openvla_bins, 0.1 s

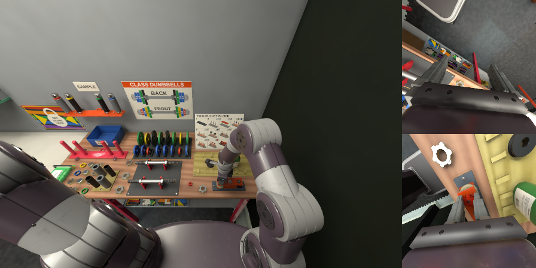R 114 261 753, 0 71 70, 25 -68 69, 24. L -402 355 547, 0 71 70, -91 30 -30, 94. Base. Camera 1539, 0 -71 -70

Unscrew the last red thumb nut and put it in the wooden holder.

128 127 128 128 97 99 1 128 128 128 128 128 128 255 128 128 128
